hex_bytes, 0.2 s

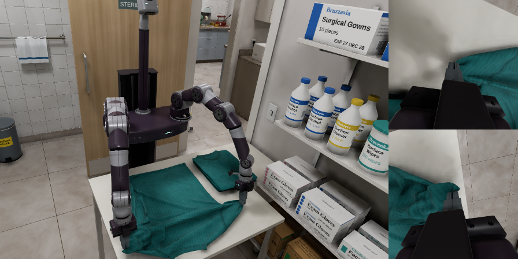R -183 956 720, 7 99 -12, -87 0 -50, 3. L 355 975 1036, 5 97 -24, -81 -11 -57, 1. Base. Camera 1815, 5 48 87, 99 -10 0

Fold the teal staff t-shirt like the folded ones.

80183D804800800800FFF800800800800800800FFF800800800
